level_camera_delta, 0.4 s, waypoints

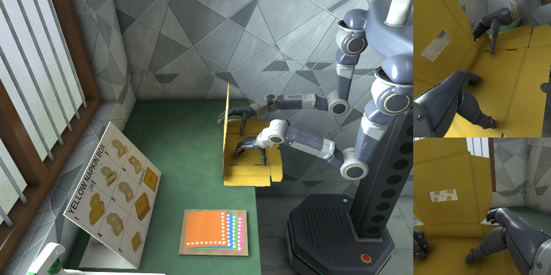R 61 892 1199, -51 54 -67, -84 -49 25, 96, tips 22 -8 125, 21 107 124, 4 107 125, -12 106 122, -28 105 102. L 141 915 1018, 1 100 5, 72 3 -69, 96, tips 15 10 123, 21 -106 124, 4 -107 125, -13 -107 122, -28 -104 102. Base. Camera 1730, -4 62 79, 100 6 0

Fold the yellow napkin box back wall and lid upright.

R501510496501499500500t480488494i501495501m500500499r500500500l498497502 L502516500499499497500t507499500i500500500m499498501 B500500500
